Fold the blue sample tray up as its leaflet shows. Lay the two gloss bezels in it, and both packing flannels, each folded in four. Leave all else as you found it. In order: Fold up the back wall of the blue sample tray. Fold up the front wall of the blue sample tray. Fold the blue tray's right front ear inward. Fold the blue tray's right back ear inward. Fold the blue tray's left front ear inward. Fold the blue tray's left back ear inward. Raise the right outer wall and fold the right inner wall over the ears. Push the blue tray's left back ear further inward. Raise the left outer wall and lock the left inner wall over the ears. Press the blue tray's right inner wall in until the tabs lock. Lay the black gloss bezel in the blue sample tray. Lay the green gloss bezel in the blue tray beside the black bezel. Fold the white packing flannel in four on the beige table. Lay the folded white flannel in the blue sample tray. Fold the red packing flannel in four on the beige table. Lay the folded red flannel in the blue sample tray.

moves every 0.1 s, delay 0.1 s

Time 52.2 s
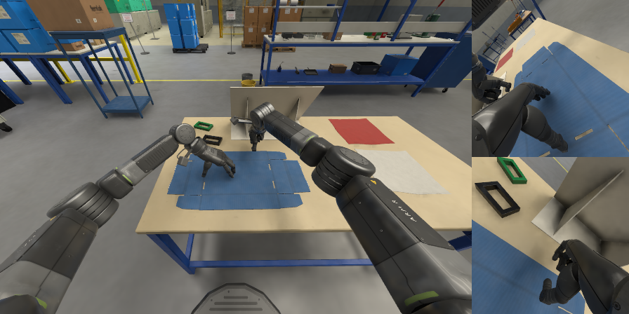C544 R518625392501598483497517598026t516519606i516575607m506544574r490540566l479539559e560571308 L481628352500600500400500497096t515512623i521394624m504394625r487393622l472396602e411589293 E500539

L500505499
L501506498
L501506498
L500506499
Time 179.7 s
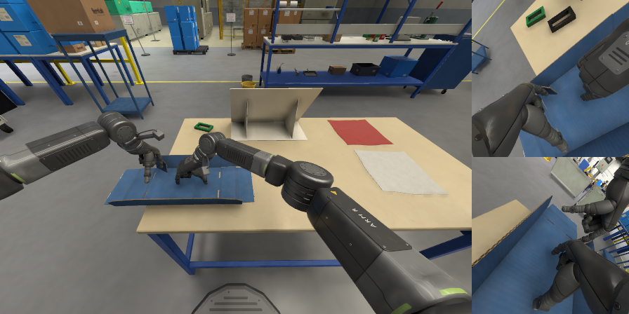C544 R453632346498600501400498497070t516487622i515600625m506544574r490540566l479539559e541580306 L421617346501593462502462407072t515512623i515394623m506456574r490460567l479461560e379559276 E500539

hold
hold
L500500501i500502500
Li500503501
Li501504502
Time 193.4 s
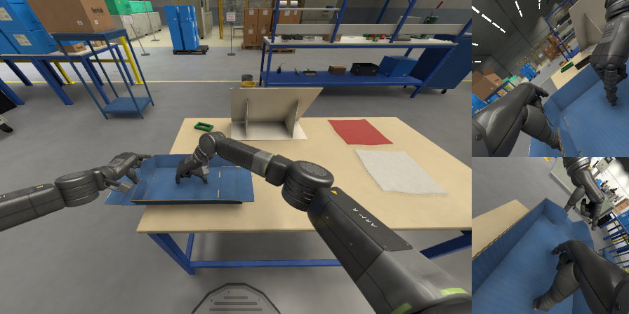C544 R453631346498600501400498497070t515487622i516600625m506544574r490540566l479539559e542579306 L410616349505590544489544411071t515512623i515396624m506456574r490460567l479461560e365556245 E500539

hold
Ri501491502
L500501502
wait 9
R504505499e501494501 L497493501
R503490499e503484504 L493485501
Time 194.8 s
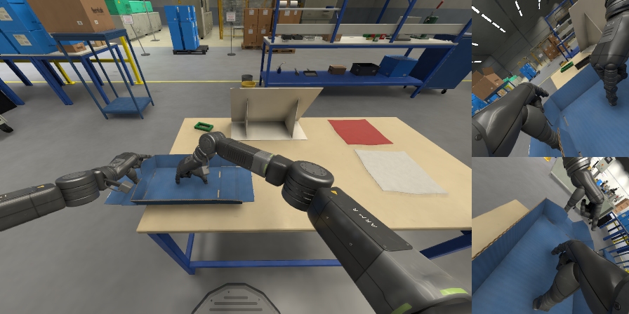C544 R453631346498600501400498497070t515487622i515600625m506544574r490540566l479539559e542579306 L410617349505590544489544411071t515512623i515396624m506456574r490460567l479461560e365556245 E500539

R502476500i501490502e504480506 L492477501
R502466499500501499500t499499501i500497501e503483505 L496476499499501500500
R503468499499505499500t498497501i499510498 L502479498499505501500
R504475500498509498500t497497500i499513497 L506485498498509503500
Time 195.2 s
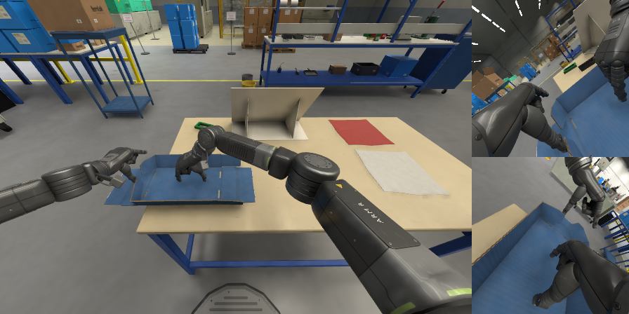C544 R455625345500600500400500497062t518491623i516592627m506544574r490540566l479539559e544573307 L408610348505590543489543411071t515512623i515396624m506456574r490460567l479461560e365555241 E500539

R507481503498513497500 L510490499497513504500
R510482505497516496500t499499500 L513492500496516504500e502495506
R514482506497517496500 L516492499496517504500e502496508
R517484507497518496500i500501500 L517494498496518505500e502497509
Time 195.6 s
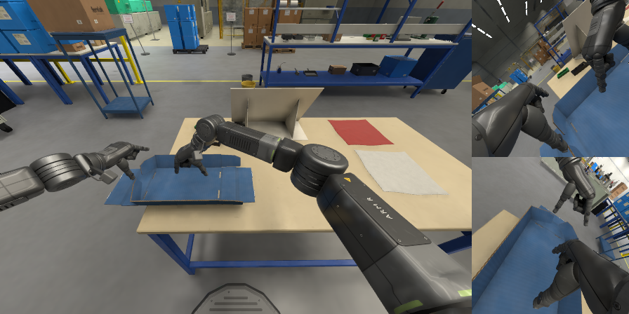C544 R457616346504600497401504513071t515488623i515605624m506544574r490540566l479539559e547568309 L411606348508592539474539412071t515512623i515396624m506456574r490460567l479461560e365553241 E500539

R520487508497517496500 L518495497496518505500
R521489508496517496500 L518497498496518505500
R522491509496517496500 L519498498496517504500
R521491509497517496500 L518499498496517504500
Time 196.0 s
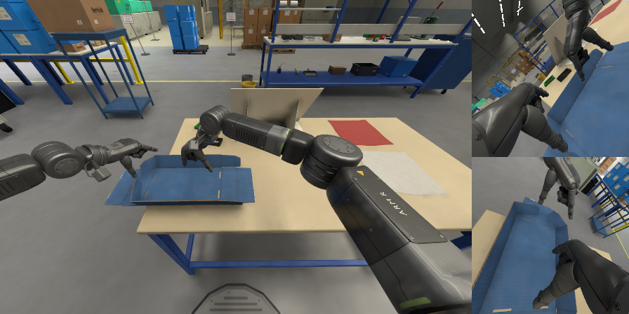C544 R464611350508599491407510535071t515488623i515604624m506544574r490540566l479539559e552563310 L417605348510594531451532419071t515512623i515396624m506456574r490460567l479461560e366551246 E500539

R522493509497518495500 L518500497496517504500
R522494509497517495500 L518501497496518505500
R523495509497517496500 L518502497496518505500
R523495509497517496500 L518504497496518505500
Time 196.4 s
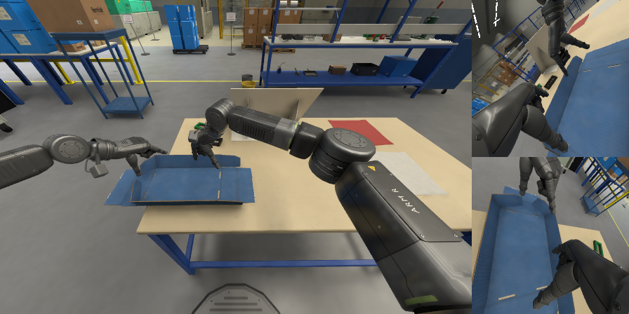C544 R471609353511598485418518555071t515488623i515604624m506544574r490540566l479539559e555559310 L424605347511597524433525430071t515512623i515396624m506456574r490460567l479461560e368550252 E500539

R523496509497517496500 L518505497496517504500
R523497509497517496500 L517506497496517504500e509499521
R524498510497518496500e505491500 L516507498496517504500e510498523
R523499509496517496500 L515509498496517505500e512498523
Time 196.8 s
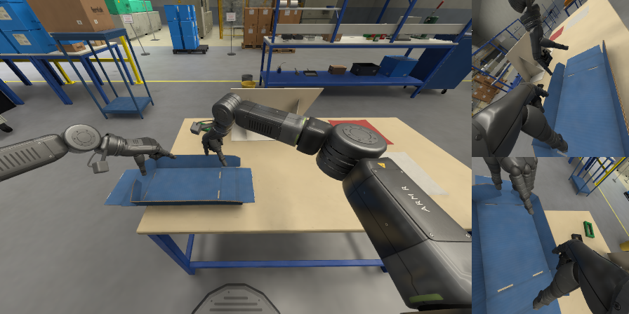C544 R480607357512597478434524571071t515488623i515604624m506544574r490540566l479539559e559556310 L430607346510598516417517447071t515512623i515396624m506456574r490460567l479461560e371549259 E500539

R523497509497517496500 L514510498496517505500
R523501508497517495500 L512512497496517504500
R524501509497518495500 L510513498496517504500
R524501509496517496500 L509513499496517504500
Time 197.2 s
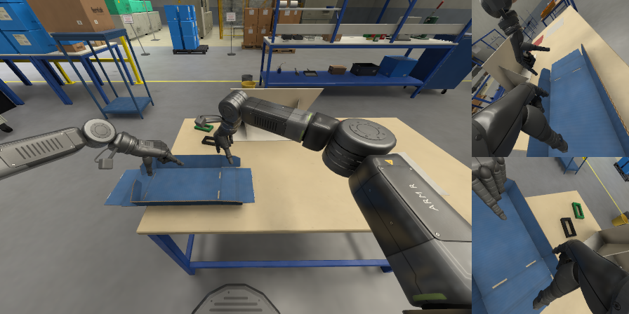C544 R488607361511595471454531583071t515488623i515604624m506544574r490540566l479539559e560554310 L435611345507599508406509466071t515512623i515396624m506456574r490460567l479461560e375550268 E500539

R524502509497517496500 L507515499496517505500
R523503508497517496500 L506515499497517505500
R519504506498514496500 L504512499497514504500
R514505504498510497500 L503511499498510503500e512503515
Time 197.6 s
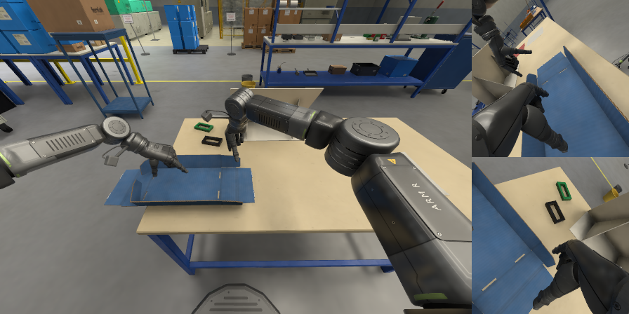C544 R497608364509593465476537590071t515488623i515604624m506544574r490540566l479539559e561553310 L438617345503600502401503488071t515512623i515396624m506456574r490460567l479461560e381552277 E500539

R508514501499506498500 L501515499499506502500e508503509
R504524499 L501521499
R502531499 L500525499500500500500
R501530499 L501525499
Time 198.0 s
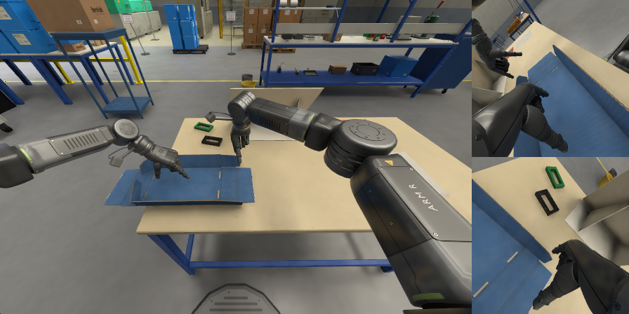C544 R501613365508592462486539591071t515488623i515604624m506544574r490540566l479539559e561555310 L438623345500600500400500498071t515512623i515396624m506456574r490460567l479461560e384554280 E500539

R501519499e498508500 L501516499
L501506499
hold
hold
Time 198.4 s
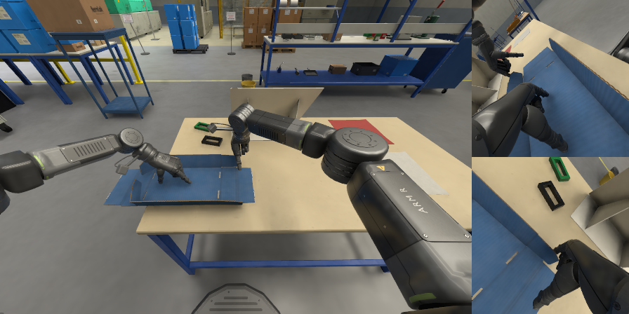C544 R501622365508592462486539591071t515488623i515604624m506544574r490540566l479539559e561559310 L438630345500600499400500498071t515512623i515396624m506456574r490460567l479461560e385557281 E500539

R501499499
hold
hold
L501497498
hold
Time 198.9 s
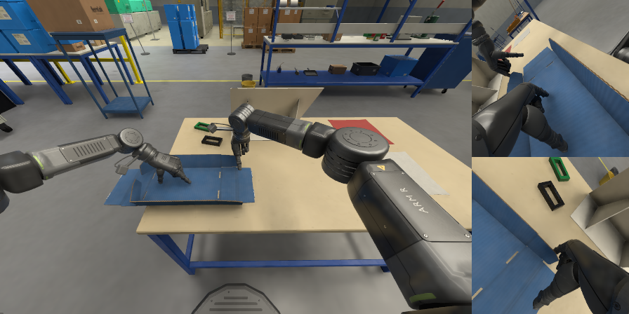C544 R501622365508592462486539591071t515488623i515604624m506544574r490540566l479539559e561559310 L438630345500600500400500498071t515512623i515396624m506456574r490460567l479461560e384557281 E500539

L501497498
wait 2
L501500499
L501504499
L501508499
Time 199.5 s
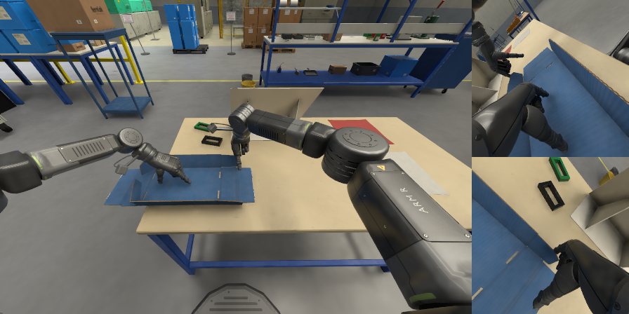C544 R501622365508592462486539591071t515488623i515604624m506544574r490540566l479539559e561559310 L438630344500600500400500498071t515512623i515396624m506456574r490460567l479461560e384557281 E500539

L501509499
L501507499
L500507499
L500506499
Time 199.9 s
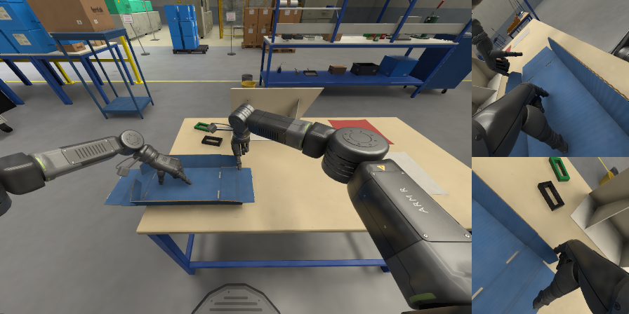C544 R501622365508592462486539591071t515488623i515604624m506544574r490540566l479539559e561559310 L438632345500600500400500498072t515513623i515396624m506456574r490460567l479461560e384558281 E500539

L500505499i500497499
hold
L500505498
hold
Lt499498500
hold
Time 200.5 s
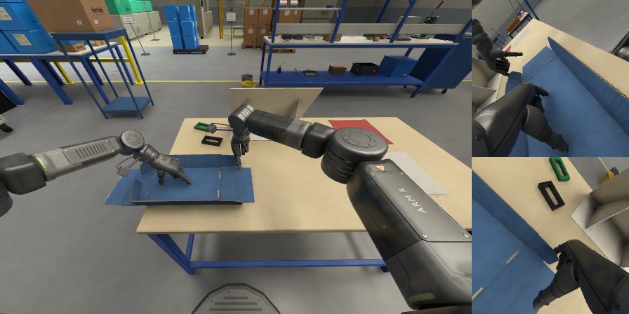C544 R501622366508592462486539591071t515488623i515604624m506544574r490540566l479539559e561559310 L438632345500600500400500498073t516513623i515394624m506456574r490460567l479461560e385558282 E500539

Lt499498501
R500499494500500501500
R500500485501499503500 L501504498
R500499479
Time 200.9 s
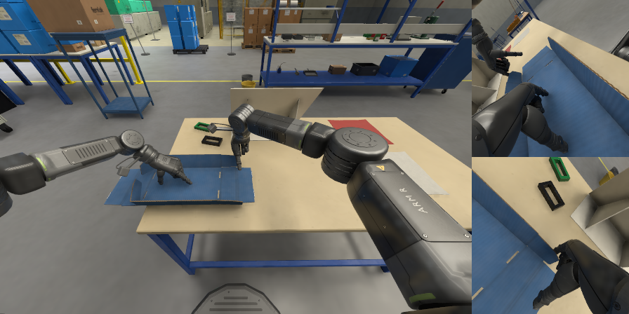C544 R501622365508592462486539591071t515488623i515604624m506544574r490540566l479539559e561559310 L438632345500600500400500498073t515513623i515394624m506456574r490460567l479461560e385558282 E500539

R501496478 Lt499497501
R500494479i500502499
R498493477
R495493476
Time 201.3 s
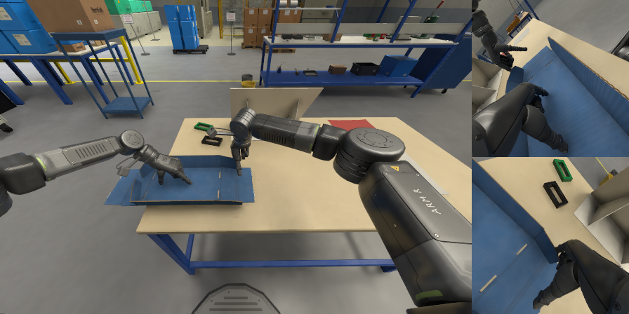C544 R500621357506593463484537591071t515488623i515605624m506544574r490540566l479539559e568559309 L438632345500600500400500498073t515513623i515394624m506456574r490460567l479461560e384558282 E500539

R491493476i500503499
R487493479e498493500
R484493481i500504499
R481492485 Li499499500
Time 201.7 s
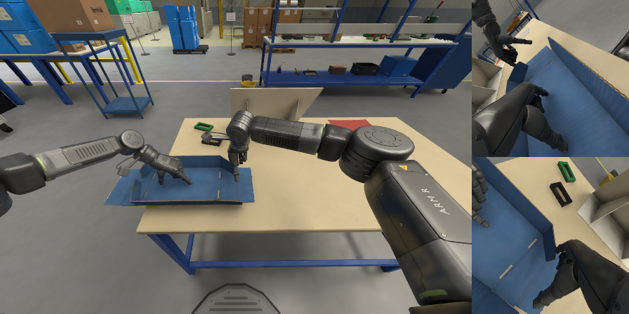C544 R497619349506593463485537592072t515488623i515606624m506544574r490540566l479539559e570557309 L438632345500600500400500498072t515513623i515394624m506456574r490460567l479461560e384558282 E500539

R479492488 Lt499497501
R476493493
R475494496i500499501
R475496500
